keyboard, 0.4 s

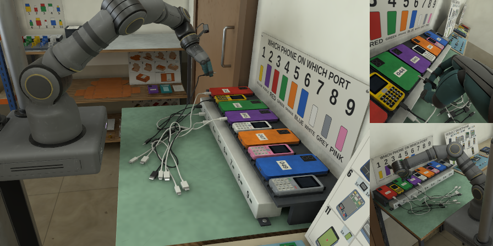R 88 329 968, 36 93 9, 25 0 -97, 0, tips 16 29 91, 16 46 92, 6 38 53. Base. Camera 502, 1 46 89, 100 -1 0

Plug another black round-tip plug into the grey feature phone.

> d21 r16 s28 e2
